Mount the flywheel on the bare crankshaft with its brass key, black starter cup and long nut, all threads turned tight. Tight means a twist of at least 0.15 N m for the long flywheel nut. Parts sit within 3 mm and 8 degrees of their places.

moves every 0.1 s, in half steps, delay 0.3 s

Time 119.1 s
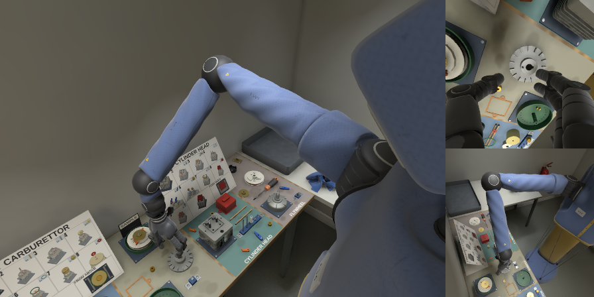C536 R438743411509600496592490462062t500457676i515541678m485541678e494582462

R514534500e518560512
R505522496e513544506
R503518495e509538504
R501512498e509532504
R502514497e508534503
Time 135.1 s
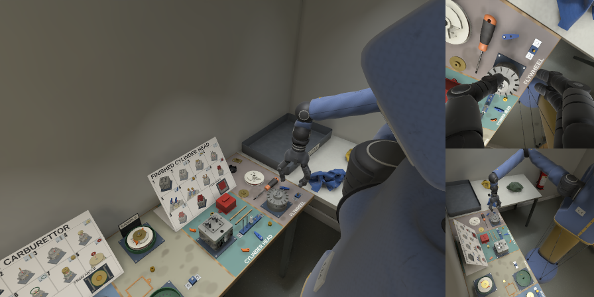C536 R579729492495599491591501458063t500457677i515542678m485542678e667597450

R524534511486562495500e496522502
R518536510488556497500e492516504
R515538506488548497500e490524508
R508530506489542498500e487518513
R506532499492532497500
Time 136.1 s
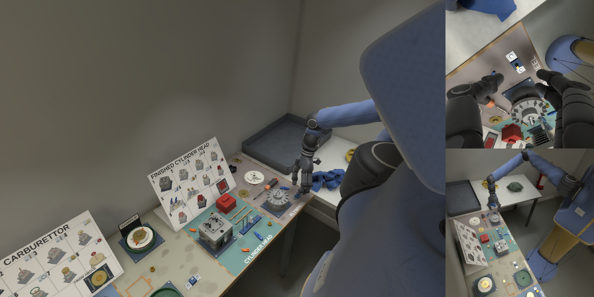C536 R589747498485597479515481403063t500457677i515542678m485542678e667606450

R499496497500500500500
hold
R498506499t500508500i500492500m500492500
R498524499t500512500i500488500m500488500
R498532499t500512500i500488500m500488500
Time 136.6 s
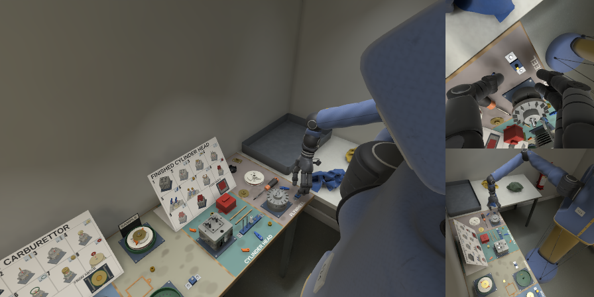C536 R589747498484597479514481403063t500457677i515542678m485542678e667606450

R498528499t500512500i500488500m500488500
R499520497t500512500i500488500m500488500
R499514497t500510500i500489500m500489500e485508512
R501508496t500503499i500497499m500497499e489508509
R499502497t500503500i500497500m500497500e493508507
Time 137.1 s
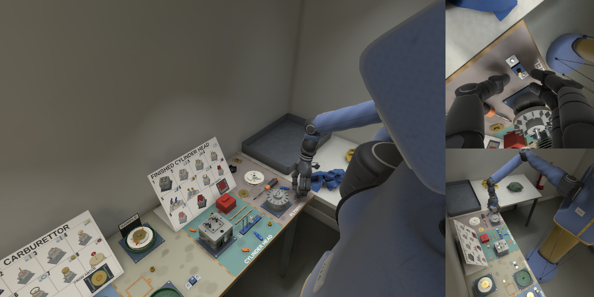C536 R588754498485596479514481403034t500471677i515528678m485528678e663606453

Rt500502499i500498499e494506506
Rt500507498i500495499m500495499
Rt500501500i500499500m500499500
Rt500502500i500498500m500498500
Rt500501502i500497501m500497501
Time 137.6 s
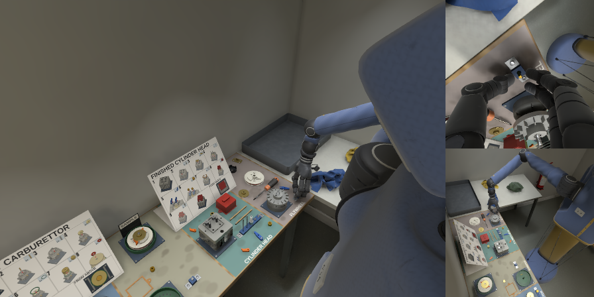C536 R588756498485597479514481403018t500480676i515520678m485521678e663608453

Rt500503501
Rt500503500i500496500m500495500
Rt500505500i500495500m500494500
Rt500505500i500495500m500494500
Ri500495500m500495500
Rt500505500i500495500m500494500
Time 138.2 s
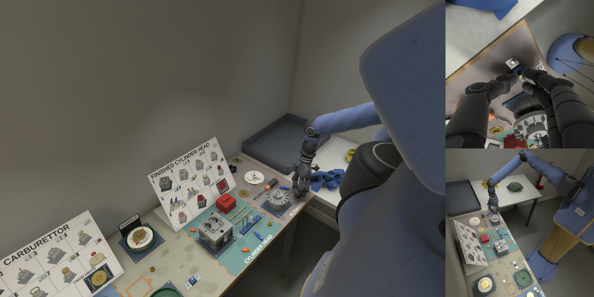C536 R588756498485597479514481403008t500484676i515515678m485515678e663607453

Rt500501500i500498500m500499500
Rt500503499i500498499m500498499
Rt500506497i500496498m500497498
Rm500496498
Rt500508497i500495498m500496499
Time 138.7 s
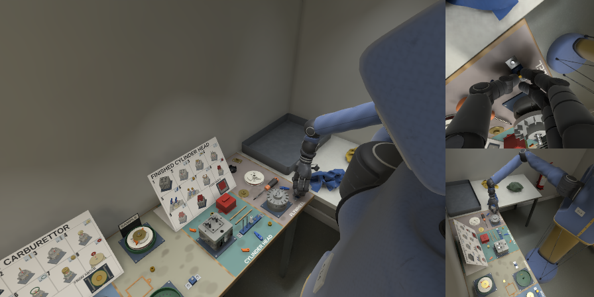C536 R588756498485597479514481403000t500489677i515510679m485509678e663607453

R502488497t500509496i500494497m500496498
R501474496t500510496i500493498m500496499
R499462497i500492497
R499460497t500505498i500494498m500499500
R499470497t500502499i500495498m500501500
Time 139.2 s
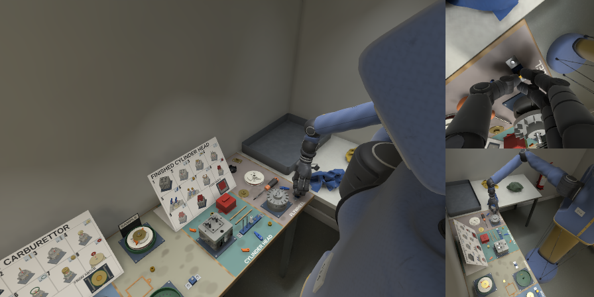C536 R589755498485597479514481403000t500491676i515510678m485505676e663607453

hold
R498496499
hold
hold
hold
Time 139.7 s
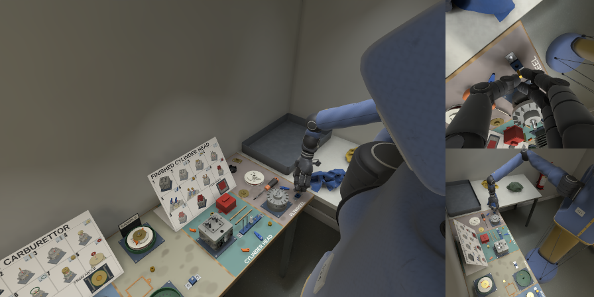C536 R588748498485597479514481403000t500491676i515510678m485505677e666605451

R499474497e502502497
R496452495e509502494
R488432489499500497500e507490493
R477422484m500499500e503494499
R453416480t500505498i500494497m500498499e493490510
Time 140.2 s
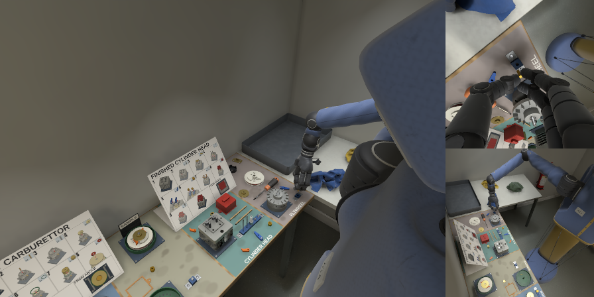C536 R588745498484597479514481403000t500491676i515510678m485506677e667605450

R434428472498500496500i500493497e479496520
R421454466t500506497i500492497m500497499e465500534
R417486466t500507497i500492497m500497499e456502540
R428512471497498498500t500508497m500496499e450504541
R445522477t500504498i500494497m500499499e456504536
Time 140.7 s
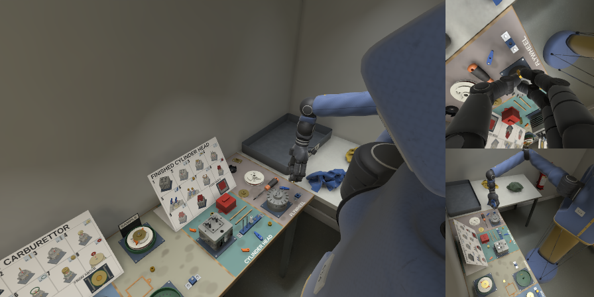C536 R577726493487597479514481403000t500491676i515510678m485505676e668603448

R467528485t500505498i500493497m500498499e470504523
R485526487t500506497i500492497e481502514
R493512493i500493497
Ri500492497
R501496498t500505498i500493497
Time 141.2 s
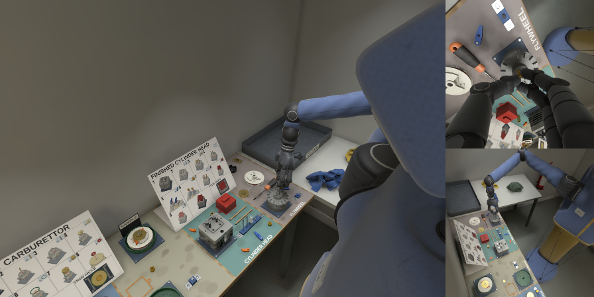C536 R562731487489597478514479403000t500491676i515510678m485504676e659605457

Rt500502499i500495498m500501500
hold
hold
R494500491501500496500
R490504486501500491500
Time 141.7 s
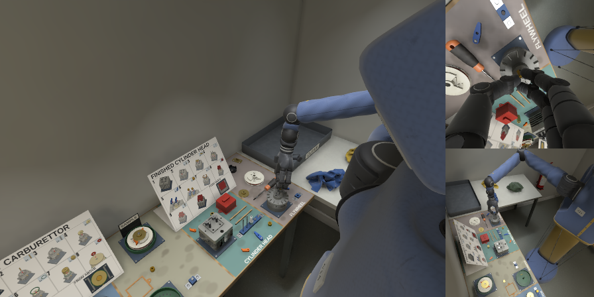C536 R562733487488597478514479403000t500491676i515510678m485505676e657604458

R491508489500498493500
R496508492
hold
R501498496
hold
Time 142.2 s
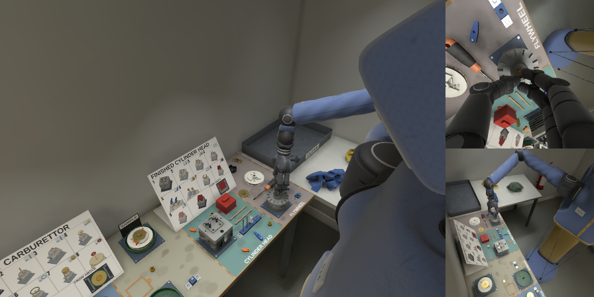C536 R560734486493597478514479403000t500490676i515510678m485505676e653603460

hold
R498500499
R498502499
R501502498
R501502498
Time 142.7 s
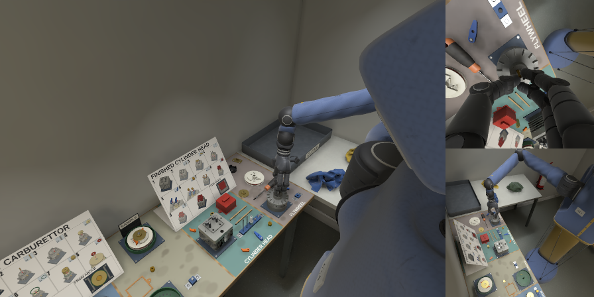C536 R560735485493597477514479403000t500490676i515510678m485505676e653603461

R499504497
R499506497
Rt500503499m500499500
Rt500502499
hold
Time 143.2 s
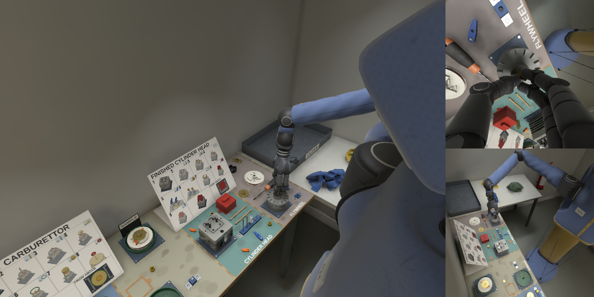C536 R560737485493597477514479403000t500491676i515510678m485505676e652603462

Rt500503499i500494498
R502496497t500505498i500493497m500498499
R502486497t500502499i500495498m500500501
R504478498
R509478504
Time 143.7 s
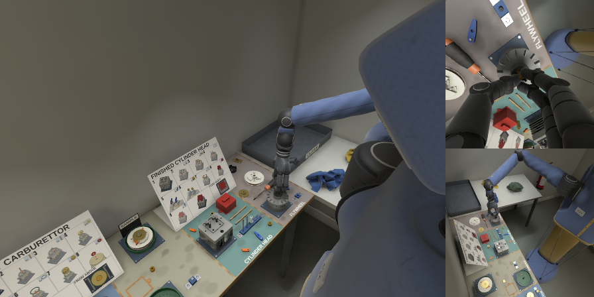C536 R560737486493597477514479403000t500491676i515510678m485505676e652603462

R515486510e505504496
R512492508e500504500
Re500504500
hold
hold
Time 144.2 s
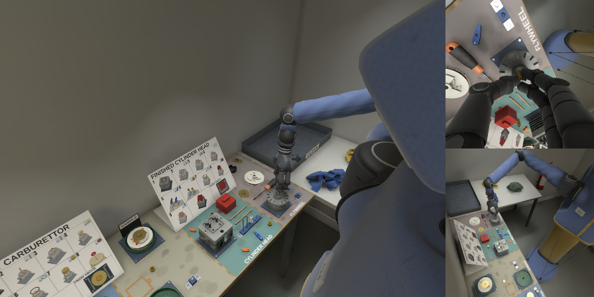C536 R562733487492597477514479403000t500490676i515510678m485505677e654603460

R496498495491500506500
R493502493482500512500
R493502493483500510500
R496502492490500508500
R497506493494500506500
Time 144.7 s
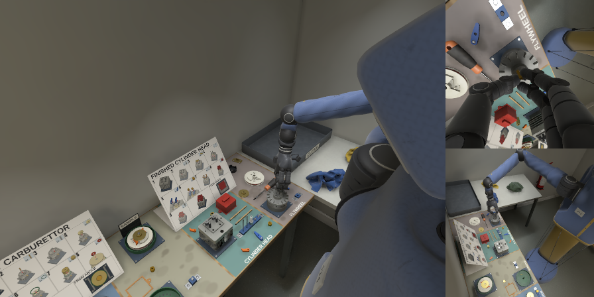C536 R561734487490596473515475404000t500490676i515510678m485505677e654604460

R497506493
R499502494
hold
hold
R499500497
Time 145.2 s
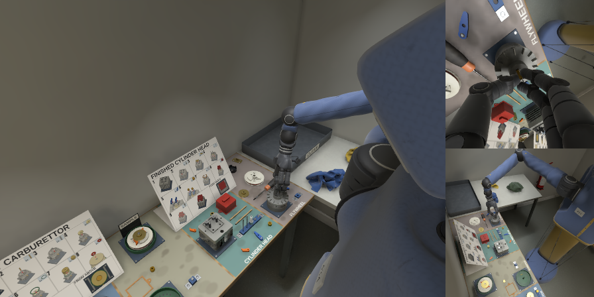C536 R560736486485593466516468407000t500490676i515510678m485505677e653604461

R499502497
R499504497
R502504497
R502504497
R501504498
hold
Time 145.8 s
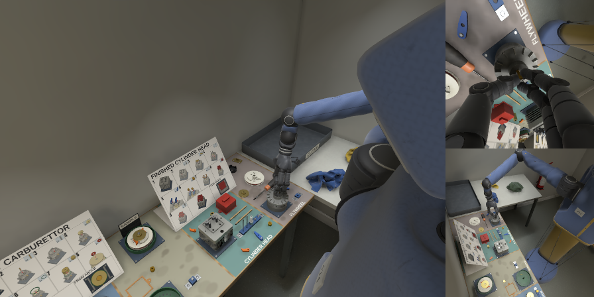C536 R560737486485593466516468407000t500490676i515510678m485505677e652604461

hold
Rt500502500i500496499
Rt500501500i500499500
Rt500499500i500501500m500501500
Rt500497500i500502500m500502500
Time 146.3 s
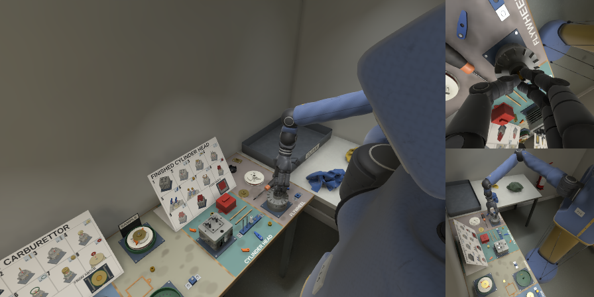C536 R560738486485593466516468407000t500490676i515510678m485505677e652604462

Rt500496500i500503499m500504500
R501498496t500494500i500504499m500505500
Rt500486501i500511500m500514501
Rt500483501
Rt500483502i500506501
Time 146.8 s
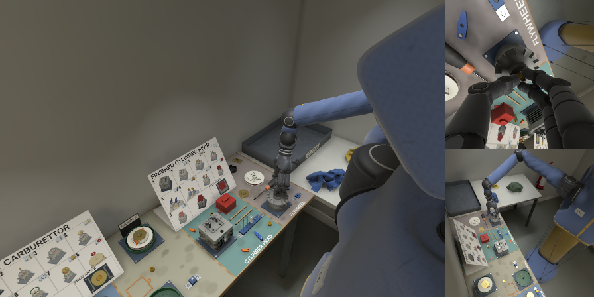C536 R560738486485593466516468407000t500489675i515513678m485508677e652604462

Rt500485503i500502500m500505500
Rt500487503
Rt500501501
Rt500506500
Rt500508500
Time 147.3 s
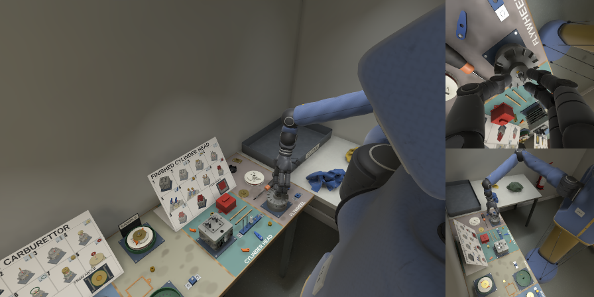C536 R560738485485593466516468407027t500471676i515522678m485521678e652604462

hold
R502494497t500497500i500505500m500506500
R502474497t500485499i500514500m500514500e506502494
R497456501t500476499i500522500m500522500e508506496
R477452523503498499500i500521500m500520500
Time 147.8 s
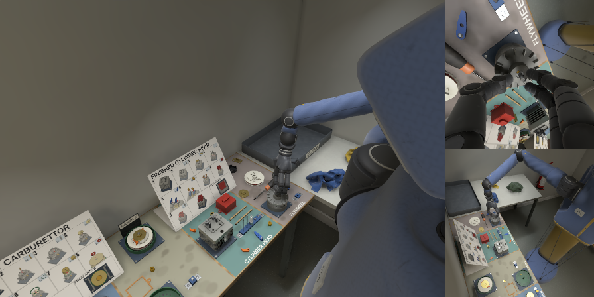C536 R560738485485593466516468407023t500476677i515522678m485522678e652604462

R458460551507496497500t500488500
R438476574509496497500
R427492586512494496500i500502500
R425496589512492496500
R428496589515492496500m500501500
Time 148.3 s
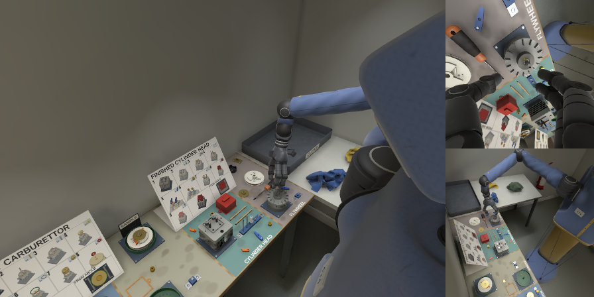C536 R554728493486594469517471406070t500452676i515545678m485545678e650604463

R428494589518492495500
R429494587518492495500
R426492588519492496500e395494537
R428496589521492495500
R428502589519492493500
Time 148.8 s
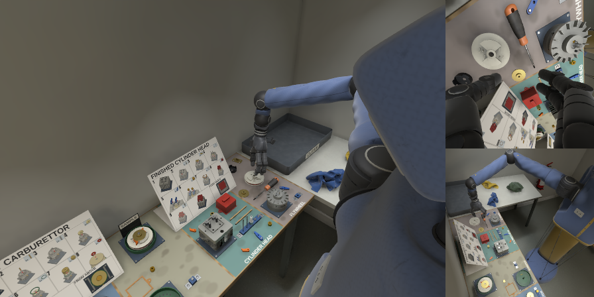C536 R534728519491597479524482405072t500452677i515546678m485546678e626602476

R429512587516492494500e376496527
R435524579516492494500
R441534576517494497500
R456544555512496496500
R476550532509496497500
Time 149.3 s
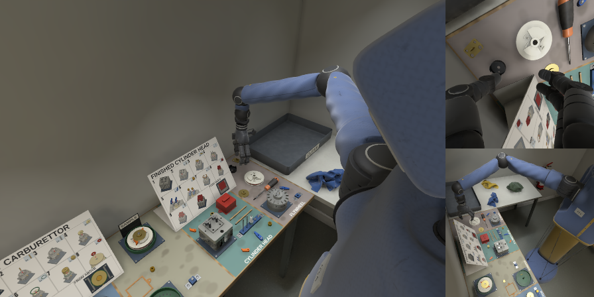C536 R515731542497600491530493405072t500452677i515546678m485546678e598602484

R487544515
R497534505507498500500
R503516499504500501500
R502502497
hold
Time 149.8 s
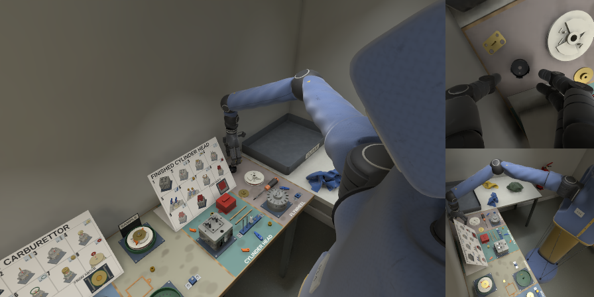C536 R506744554500600499534499406072t500452677i515546678m485546678e575605486

hold
R502518497t500503500i500497500m500497500
R503540495i500498500m500498500
R503548495t500503500i500497500m500497500
R502542497t500503500i500497500m500497500
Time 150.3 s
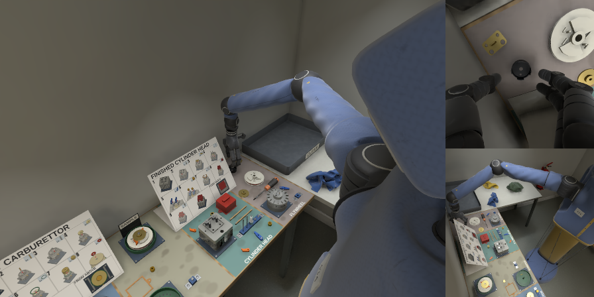C536 R506746555500600500534500406072t500452677i515546678m485546678e575606486

R504530498t500501500i500499500m500499500
R502518497
R501512496
R499508497
R502504497
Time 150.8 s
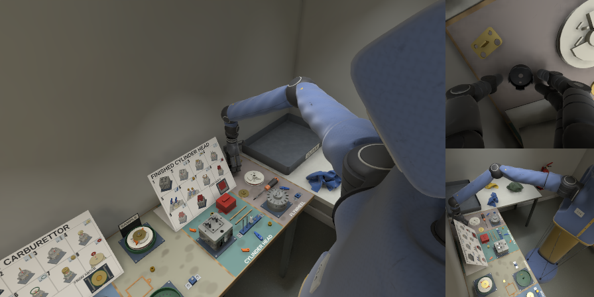C536 R506758555500600500534500406065t500455677i515543678m485543678e570612486

hold
R502496497
hold
Rt500504500i500496500m500496500
Rt500512500i500488500m500488500
Rt500512500m500488500
Rt500503500i500498500m500498500
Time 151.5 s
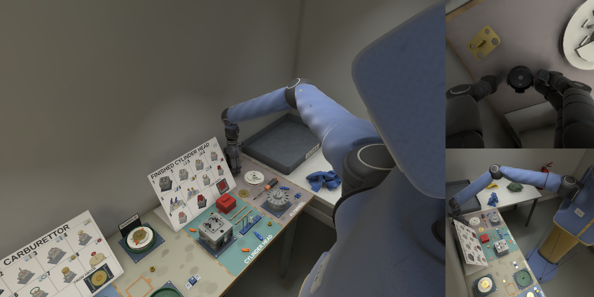C536 R506760554500600500534500406065t500456677i515543678m485543678e569613485

Rt500503499i500498499m500498499
Rt500507498i500496499m500495499
Rt500510497i500492498m500492498
Rt500509498
Rt500509498i500492499m500492499
hold
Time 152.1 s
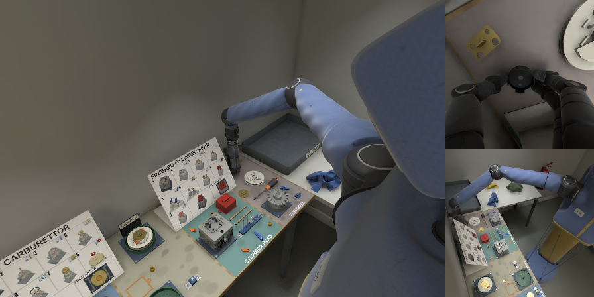C536 R506760555500600500534500406047t500465676i515535678m485535678e569613485

Ri500493499
R502492497
R502472497e489494502
R503446495e503478502
R510418482504496501500
R517406468508492503500
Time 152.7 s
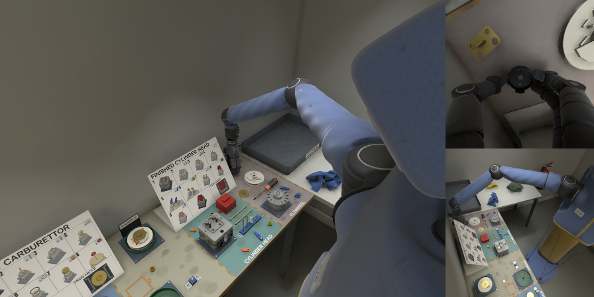C536 R506760554500600500534500406046t500465676i515534678m485534678e570613485

R526416455517492504500
R531434446524492507500
R532442442527492506500
R536448433532490507500
R541454419536488507500
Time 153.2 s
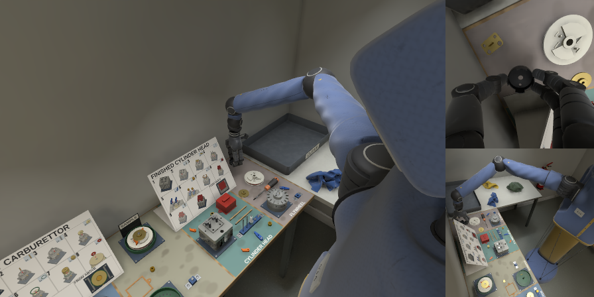C536 R510739548497599510538510408046t500465676i515534678m485534678e597602484

R548460407535486505500
R555468397529484500500
R561482392515484496500e590508460
R562498390491484489500
R560508393470482484500
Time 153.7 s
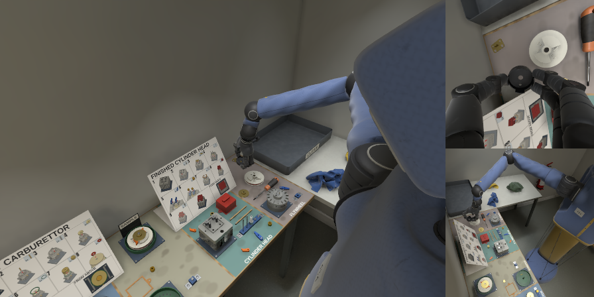C536 R520727531490592538546538420046t500465676i515534678m485534678e625602476

R561512396455482481500
R560512398449482482500e516500491
R557508401452484485500e516506491
R553504411465488491500
R546502422479492495500
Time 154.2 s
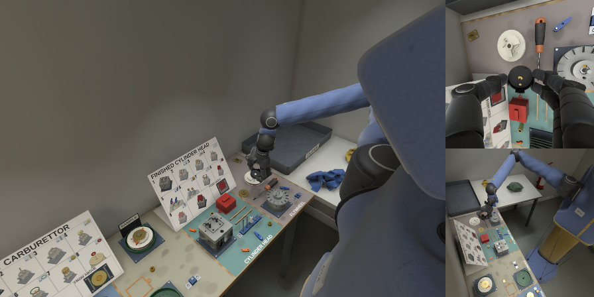C536 R536727502493596526562525425046t500465676i515534678m485534678e641602468

R538504434489494498500
R528508451495496497500
R519508469
R507504486498498499500
hold
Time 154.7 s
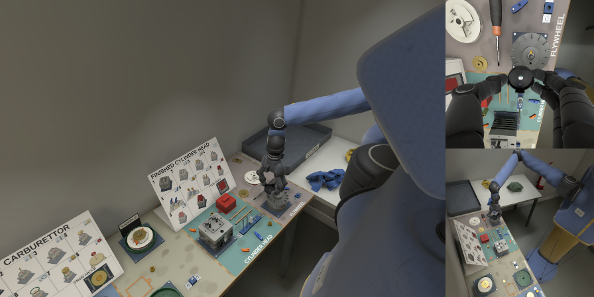C536 R549729479499600501570501429046t500465676i515534678m485534678e649603464

hold
hold
R517496514
R532498531499498497500e518506488
R537504535501498496500
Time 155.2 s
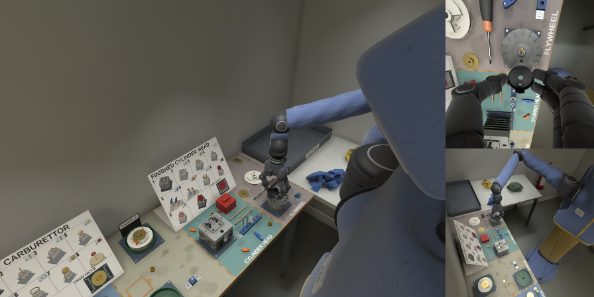C536 R552730475500600499572500430046t500465676i515534678m485534678e650602463

R532508531
R519512518501500498500
R508514506
R501514498
R499512497
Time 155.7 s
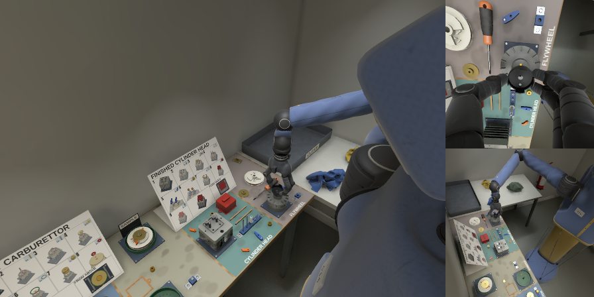C536 R559731483502600499572498431046t500465676i515534678m485534678e653603461

R499510497
R502510497
R502512497
R501512496
hold
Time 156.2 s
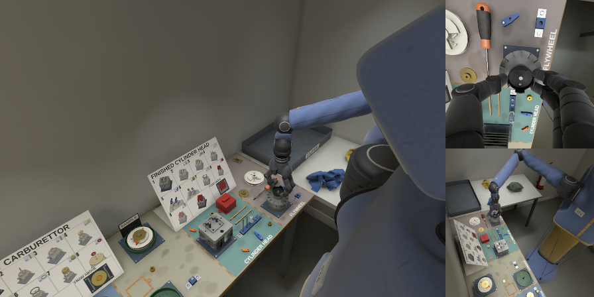C536 R559736484502600499572498431046t500465676i515534678m485534678e651602462

hold
Rt500507499i500495499m500494499
Rt500502500i500498500m500498500
Rt500499500i500501500m500501500
R501500498t500498500i500502500m500502500
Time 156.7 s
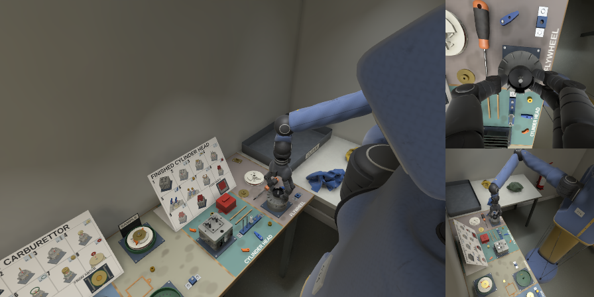C536 R560738484502600499572498431046t500465676i515534678m485534678e650602463

Rt500497500i500504500m500504500
R499498497t500496500i500505500m500505500
Rt500489500i500511500m500511500
Rt500491500i500509500m500509500
Rt500493500
hold
